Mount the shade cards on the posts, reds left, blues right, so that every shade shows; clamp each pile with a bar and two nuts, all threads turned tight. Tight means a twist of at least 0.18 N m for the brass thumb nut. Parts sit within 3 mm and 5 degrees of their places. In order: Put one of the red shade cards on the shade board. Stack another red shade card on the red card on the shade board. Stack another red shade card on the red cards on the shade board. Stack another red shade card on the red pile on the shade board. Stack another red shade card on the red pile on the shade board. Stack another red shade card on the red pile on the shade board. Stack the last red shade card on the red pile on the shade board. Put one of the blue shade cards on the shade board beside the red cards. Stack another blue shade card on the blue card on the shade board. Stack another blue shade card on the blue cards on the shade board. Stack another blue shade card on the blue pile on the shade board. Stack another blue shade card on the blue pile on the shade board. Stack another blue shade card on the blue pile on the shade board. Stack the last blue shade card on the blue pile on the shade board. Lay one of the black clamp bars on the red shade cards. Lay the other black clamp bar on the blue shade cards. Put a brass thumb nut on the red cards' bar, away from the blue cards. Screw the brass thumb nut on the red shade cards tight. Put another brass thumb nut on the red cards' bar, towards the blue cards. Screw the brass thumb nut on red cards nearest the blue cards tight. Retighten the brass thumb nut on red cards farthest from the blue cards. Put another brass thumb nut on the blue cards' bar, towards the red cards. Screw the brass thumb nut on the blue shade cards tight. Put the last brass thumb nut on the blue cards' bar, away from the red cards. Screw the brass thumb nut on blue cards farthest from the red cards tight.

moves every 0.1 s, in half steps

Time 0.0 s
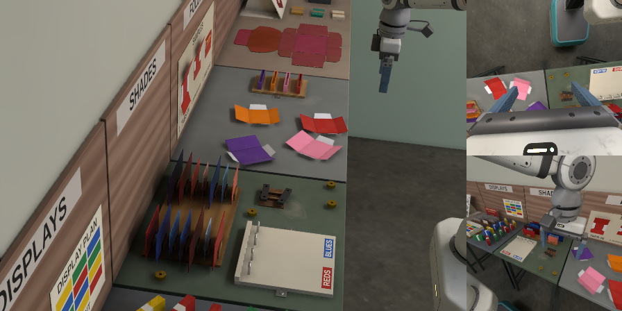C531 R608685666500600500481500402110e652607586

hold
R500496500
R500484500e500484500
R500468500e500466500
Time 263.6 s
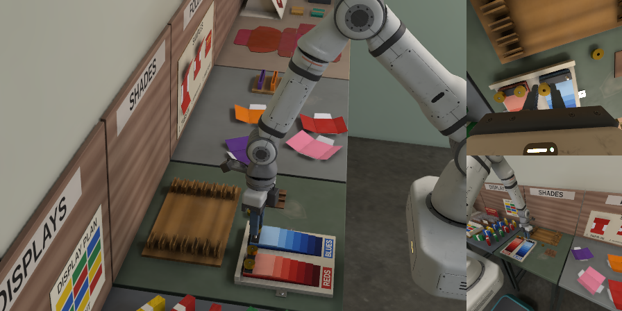C531 R527752588500600500536500593023e569610582

R501506502498500501500
R501510502
R500512500
R500516500
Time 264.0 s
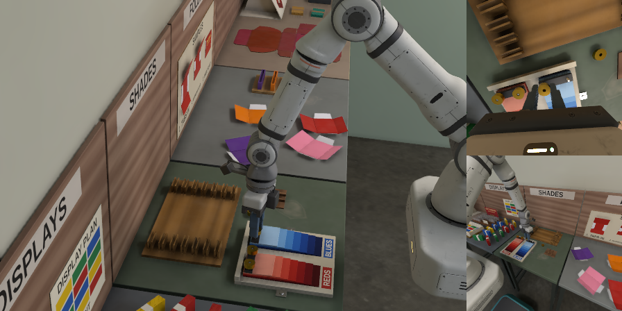C531 R527754589499600499536501593023e568611583

R502518499500508500500
R500512500500546500500
R502504499499588498500
R502504499500610500500
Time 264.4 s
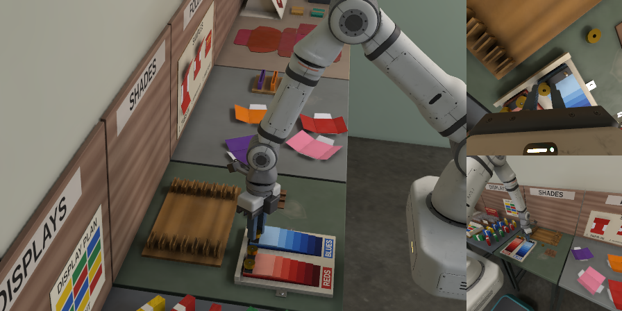C531 R527756589499600500571501570023e566613583

R502504499499614498500
R502504499499616498500
R502504499500616500500
R501504497500616500500
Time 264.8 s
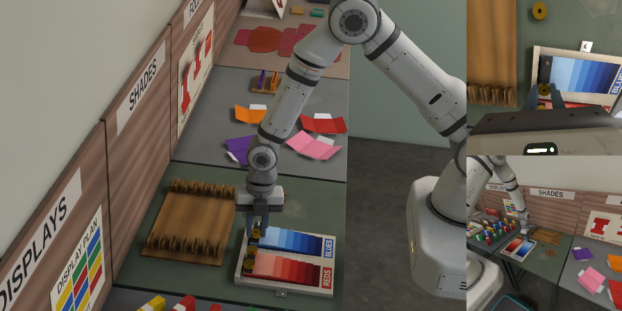C531 R527756589499600500600501495023e566613583

R499502498499616498500
R499502498500616500500
R499502498500616500500
R499502498498614501500
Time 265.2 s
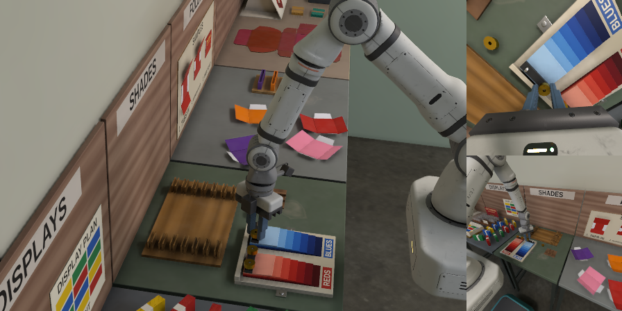C531 R527756589500600500563500422023e566613583

R499502498498614501500
R500502500500616500500
R500502500500616500500
R500502500498616501500
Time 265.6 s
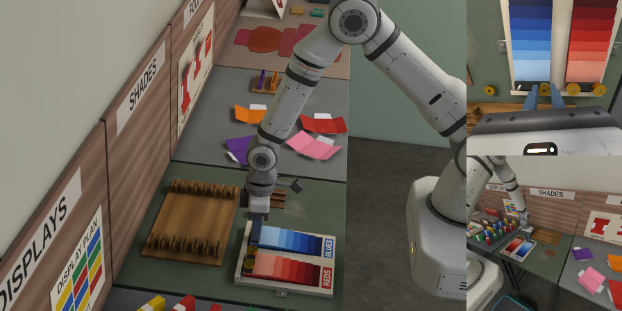C531 R527756589500600500495500400023e566613583

R500502500500616500500
R500502500500616500500
R500502500498616501500
R500502500500616500500
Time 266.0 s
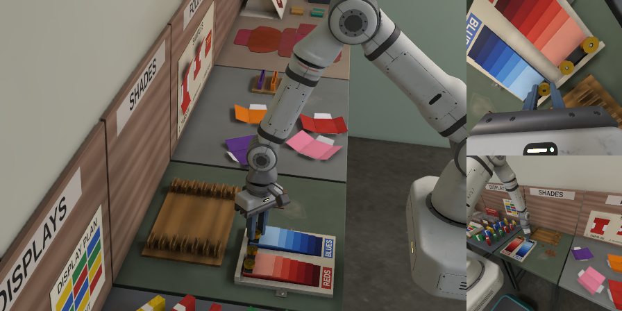C531 R527756589500600500422500437023e566613583

R500502500500616500500
R500502500498614501500
R500502500500614500500
R500502500500616500500
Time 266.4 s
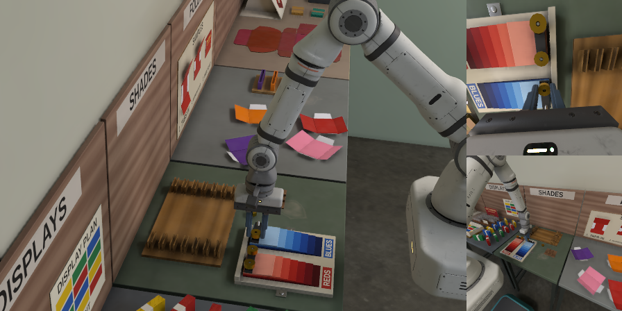C531 R527756589500600500403500525023e566613583

R500502500500616500500
R500502500500616500500
R500502500500616500500
R500502500500616500500
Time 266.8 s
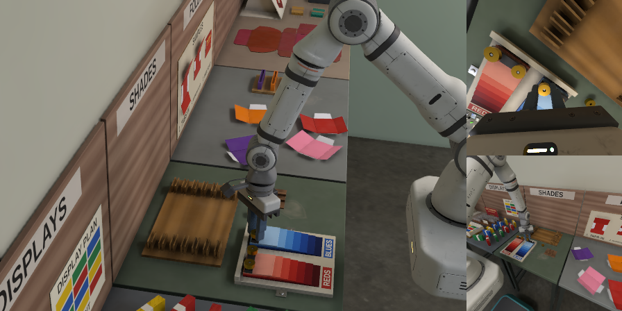C531 R527756589500600500445500584023e566613583

R502502499500608500500
R502502499500570500500
hold
hold
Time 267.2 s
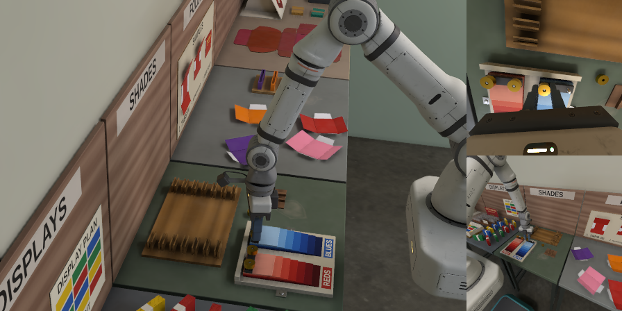C531 R527756589500600500494500600023e566613583

hold
R502502499500500500510
R502502499500500500509
hold
R500500500
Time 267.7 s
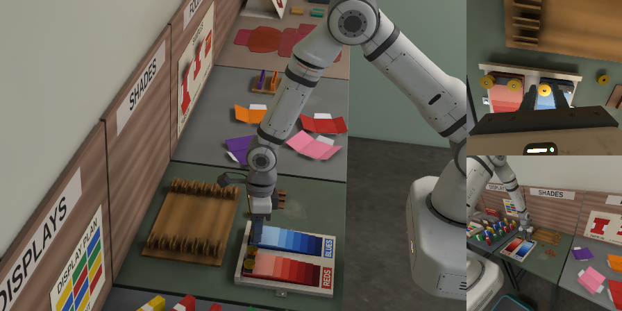C531 R527756588500600500494500600032e566613583

R500498500500476500500
R500498500500432500500
R500500500500398500500
R500500500500386500500
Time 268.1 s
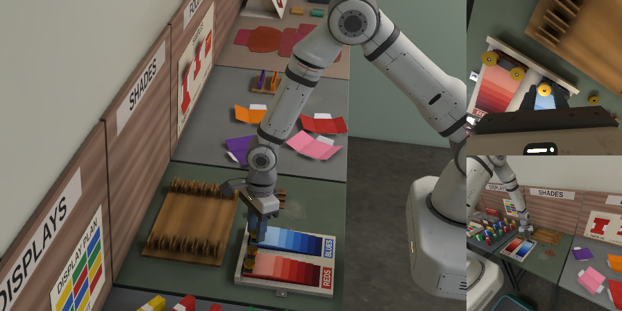C531 R527756589500600500444500583032e566613583

R500500500498386501500
R500500500498386501500
R500500500500386500500
R500498500500384500500
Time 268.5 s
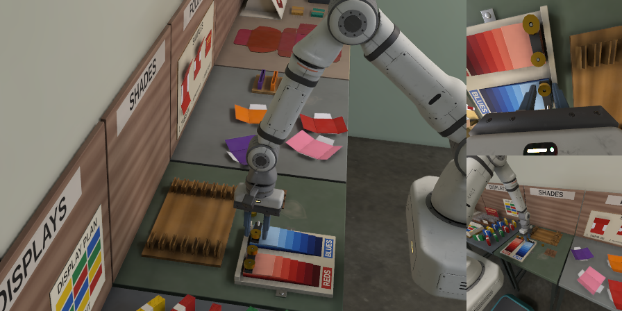C531 R527756588500600500401500514032e566613583

R500498500500384500500
R501500502500386500500
R500500500500386500500
R500500500500386500500
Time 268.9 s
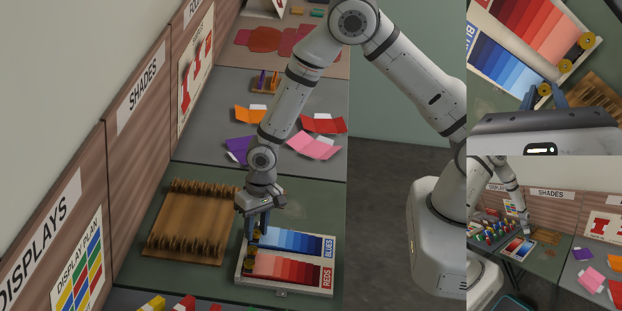C531 R527756589500600500423500436032e566613583

R500498500500386500500
R500500500500386500500
R500500500500386500500
R500500500500386500500
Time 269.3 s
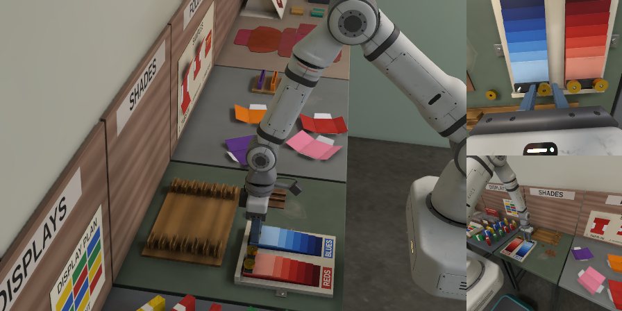C531 R527756589500600500496500400032e566613583

R500498500500386500500
R500498500500386500500
R500500500500386500500
R500500500500386500500
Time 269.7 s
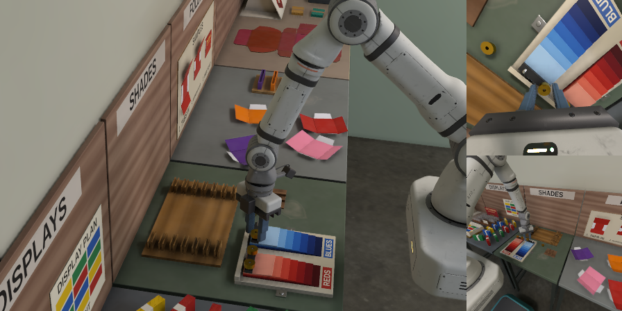C531 R527756589500600500572500430032e566613583

R500500500500384500500
R500500500498384501500
R500500500498386501500
R500498500501386502500
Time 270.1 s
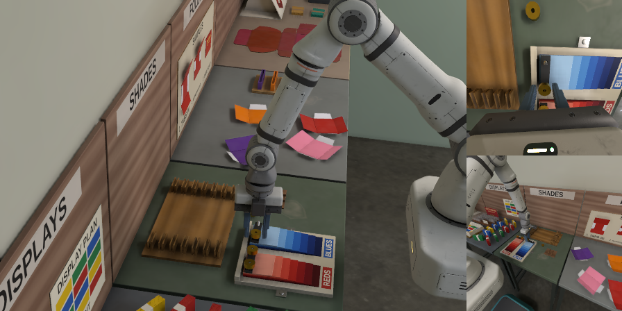C531 R527756589500600499600500507032e566613583

R500498500501386502500
R502500499500386500500
R501500502500386500500
R500500500500386500500
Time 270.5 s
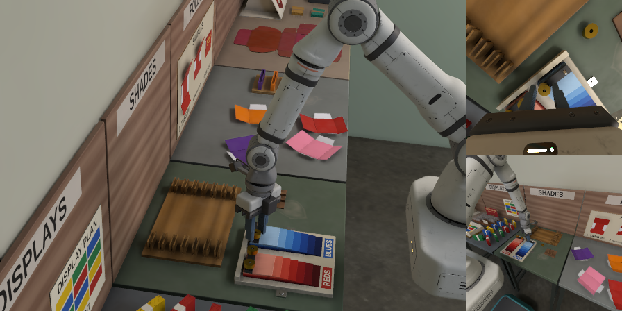C531 R527756589500600500570500572032e566613583

R500498500500410500500
R500500500500454500500
R500500500
hold
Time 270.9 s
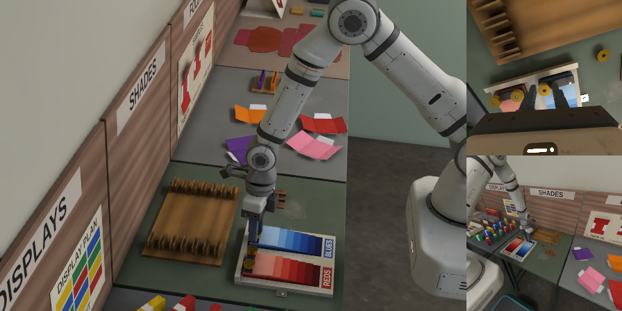C531 R527756589500600500535500594032e566613583

R500498500500502500468
hold
R500500500
hold
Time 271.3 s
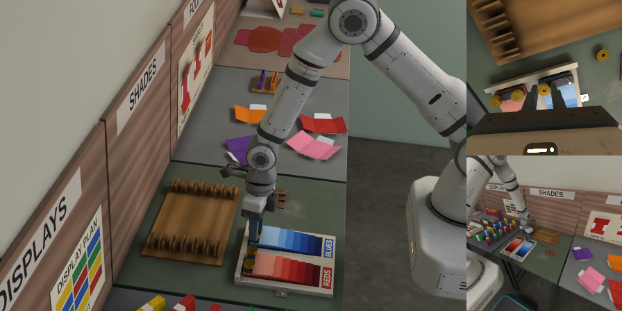C531 R527756589500600500536500593025e566613583

hold
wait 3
R502500499500546500500
R502500499500592500500
R502500499500614500500
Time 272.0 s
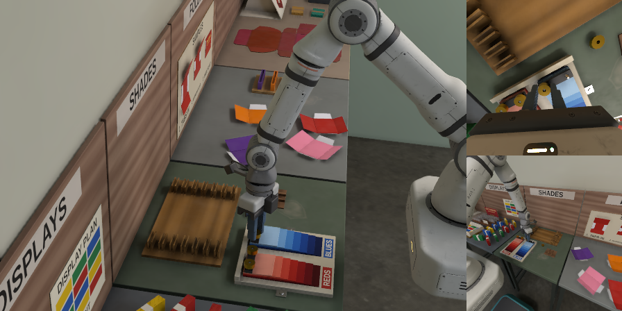C531 R527756589500600500563500578025e566613583

R501500497500616500500
R501500497500616500500
R499500498500614500500
R499500498500616500500
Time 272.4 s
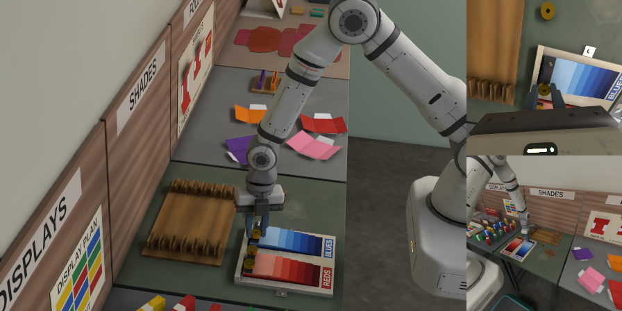C531 R527756589500600500600500505025e566613583

R499500498500616500500
R499500498500616500500
R499500498500616500500
R499500498500616500500
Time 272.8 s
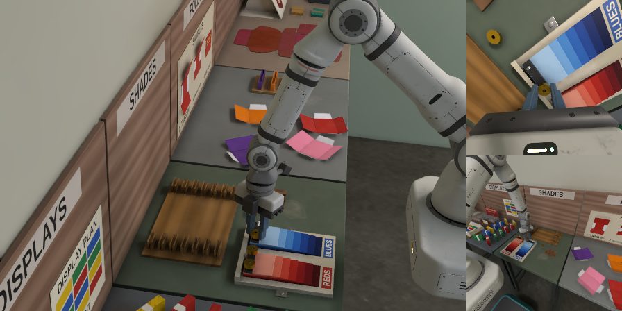C531 R527756589499600500571500429025e566613583

R499500498500616500500
R499500498500616500500
R497500499500616500500
R497500499500614500500
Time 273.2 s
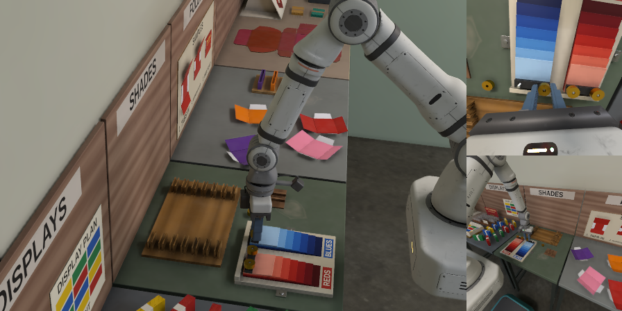C531 R527756589500600500494500400025e566613583

R497500499500614500500
R497500499498616501500
R498500501498616501500
R498500501500616500500
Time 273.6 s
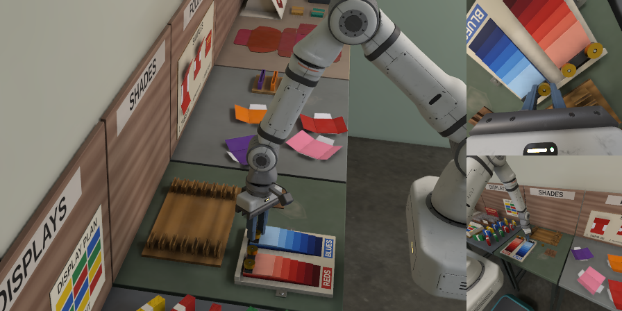C531 R527756588500600500422500437025e566613583

R498500501500616500500
R498500501498616501500
R498500501500614500500
R498500501500614500500
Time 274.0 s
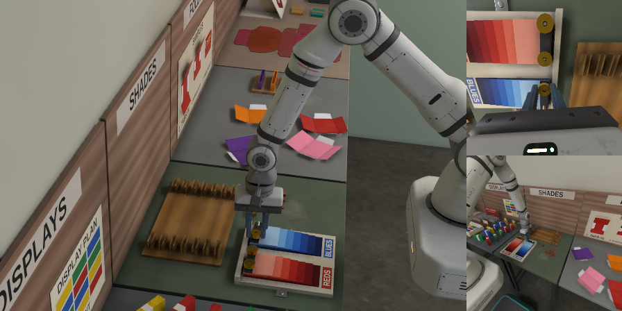C531 R527756588500600500401500516025e566613583

R500500500500614500500
R500500500500614500500
R500500500500614500500
R500500500500616500500
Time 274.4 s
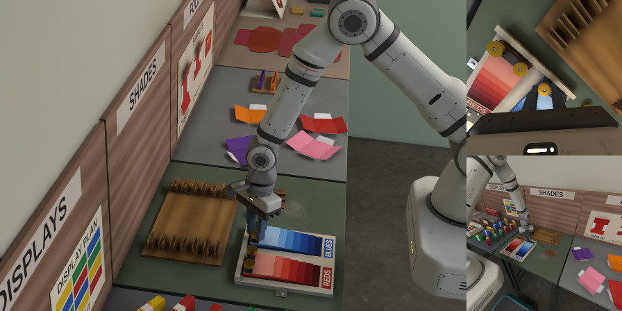C531 R527756588500600500446500584025e566613583

R500500500500608500510
R500500500500568500507
R500500500500526500500
hold
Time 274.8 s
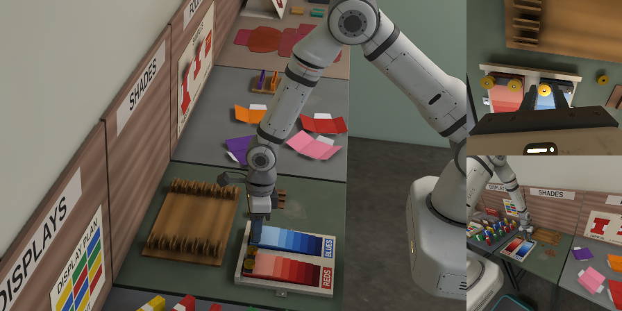C531 R527756589500600500494500600032e566613583

hold
hold
R502500499500452500500
R502500499500406500500
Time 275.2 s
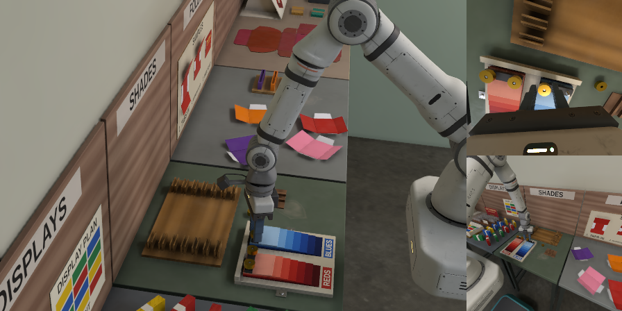C531 R527756588500600500472500596032e566613583

R500500500500388500500
R500500500500386500500
R500500500500386500500
R500500500500386500500
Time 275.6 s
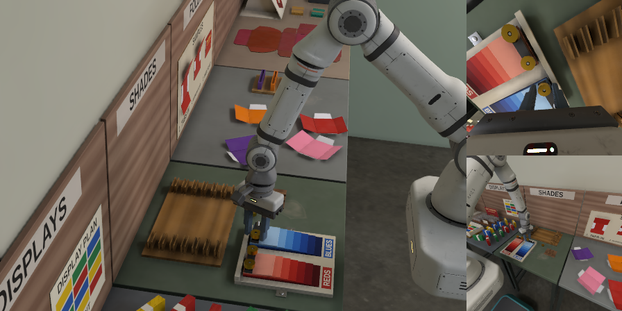C531 R527756588500600500410500544032e566613583

R500498500500386500500
R500498500500386500500
R500500500500386500500
R500500500500384500500
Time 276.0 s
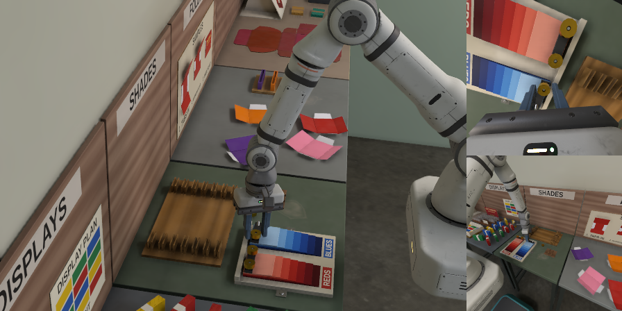C531 R527756588500600500404500473032e566613583

R500500500500384500500
R500498500500386500500
R503500501500386500500
R500500500500386500500
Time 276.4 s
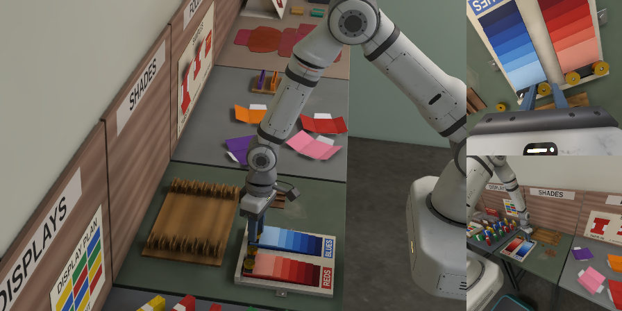C531 R527756589499600500466500406032e566613583

R500500500500386500500
R500500500500386500500
R500500500500386500500
R500500500500386500500
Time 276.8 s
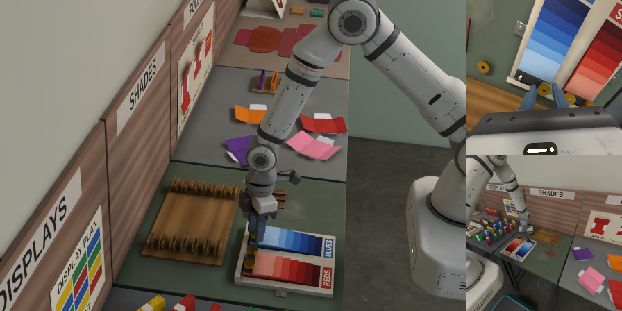C531 R527756588499600500537500407032e566613583

R500498500500386500500
R501498502500384500500
R501500502500384500500
R500500500500386500500
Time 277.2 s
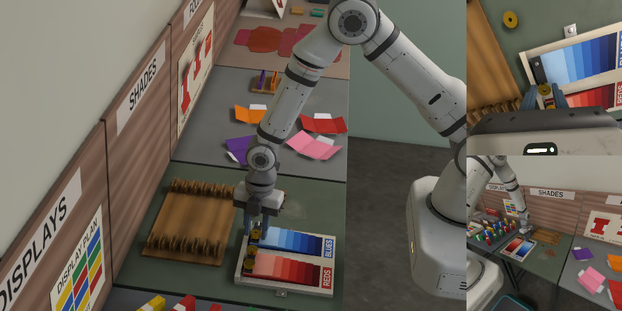C531 R527756589500600500597500476032e566613583

R500500500501386502500
R500498500501386502500
R502500499500386500500
R500500500500386500500
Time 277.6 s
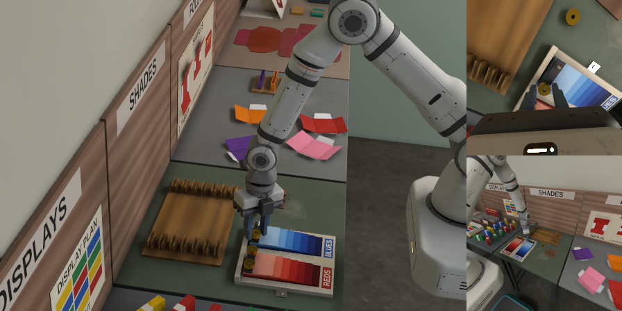C531 R527756589500600500583500556032e566613583

R500500500500386500500
R500498500500394500500
R500498500500432500500
R500500500500474500500
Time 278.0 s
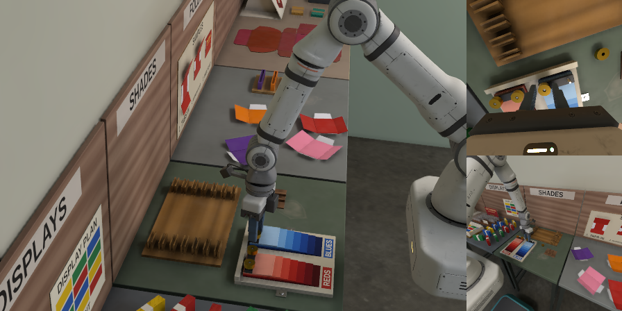C531 R527756589500600500536500593032e566613583

hold
R500500500500500500468
hold
hold
hold
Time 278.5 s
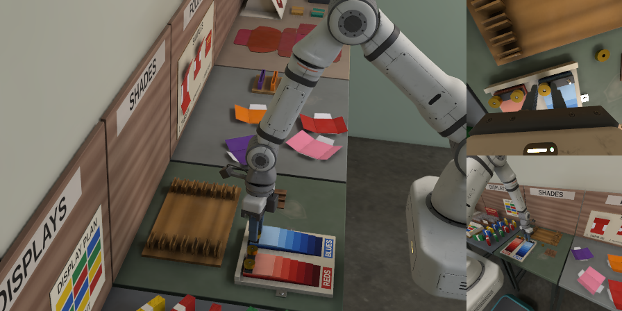C531 R527756589500600500535500594026e566613583

hold
hold
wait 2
R500500500500546500500
R500500500500594500500
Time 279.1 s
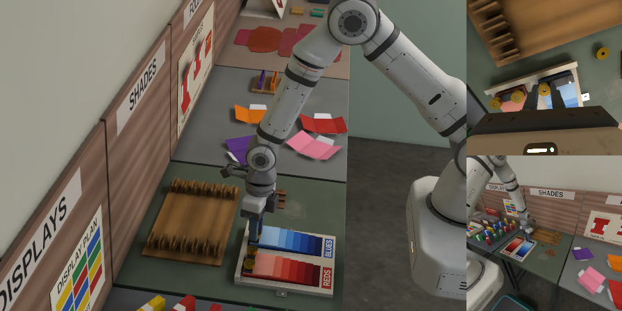C531 R527756589500600500546500589023e566613583

R500500500500614500500
R499500498500614500500
R499500498500614500500
R499500498500614500500
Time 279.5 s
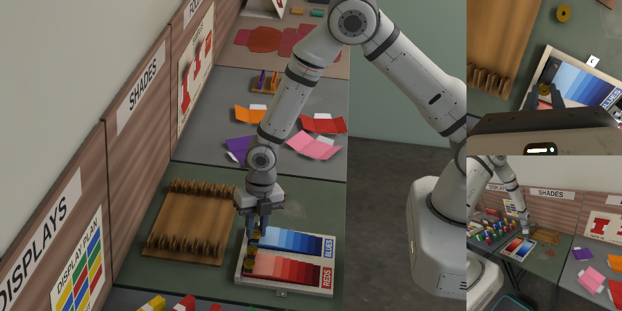C531 R527756589500600500597500525023e566613583

R499500498500614500500
R499500498500614500500
R499500498500614500500
R499500498500614500500
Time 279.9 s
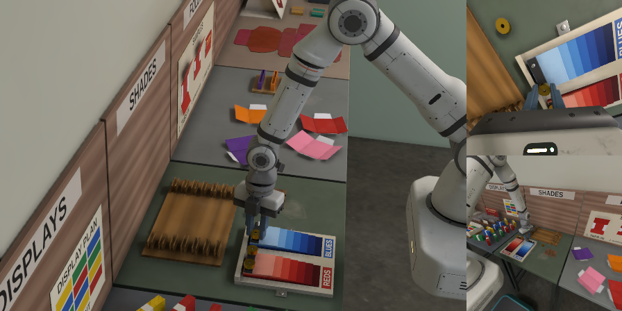C531 R527756589500600500584500445023e566613583

R499500498500614500500
R499500498500614500500
R497500499500616500500
R497500499500616500500
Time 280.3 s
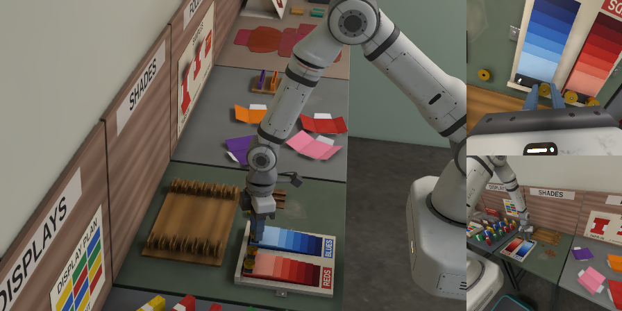C531 R527756589500600500515500401023e566613583

R497500499500614500500
R497500499500614500500
R497500499500614500500
R498500501500614500500
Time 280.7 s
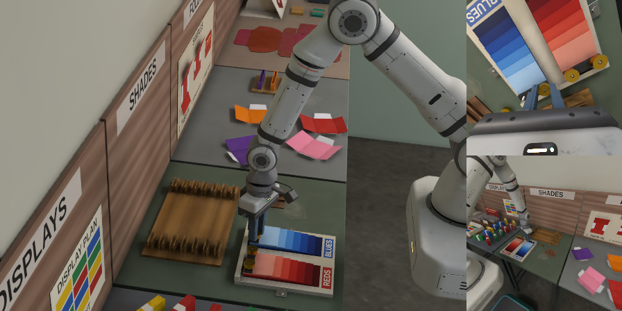C531 R527756588500600500445499417023e566613583

R498500501500614500500
R498500501500614500500
R498500501500614500500
R498500501500614500500
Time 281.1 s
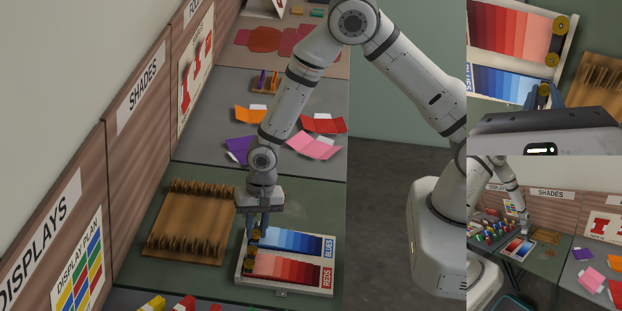C531 R527756588499600500400499495023e566613583

R498500501499614498500
R498500501499614498500
R500500500500616500500
R500500500500616500500
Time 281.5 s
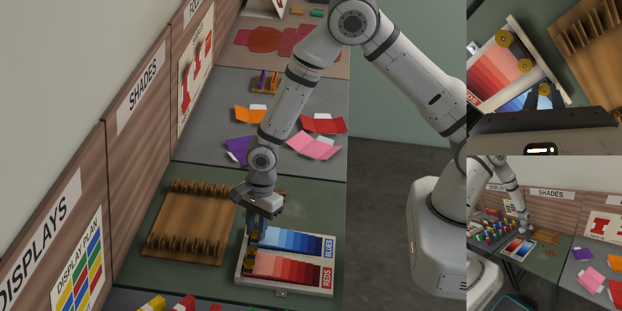C531 R527756588499600500430500571023e566613583

R500500500500614500500
R500500500500606500510
R500500500500568500509
R500500500500526500500
